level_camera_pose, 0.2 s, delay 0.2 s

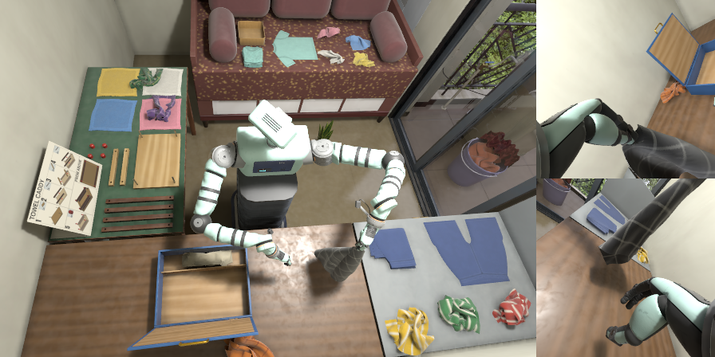R 192 1408 294, 0 100 0, 91 0 -41, 41, tips 13 13 104, 18 66 105, 4 66 105. L 454 1105 289, -6 98 -16, 32 17 93, 0, tips 9 -37 105, 18 -36 103, 8 -45 109. Base. Camera 1580, 8 89 45, 100 -9 0
R548852323500600500591500459041t500500500i500500500m500500500 L613776322494598484532517593000t500500500i500500500m500500500 B500500500

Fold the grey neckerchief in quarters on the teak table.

Rm499500500 L613776322494599484532517593000t505481493i498508496m497513493
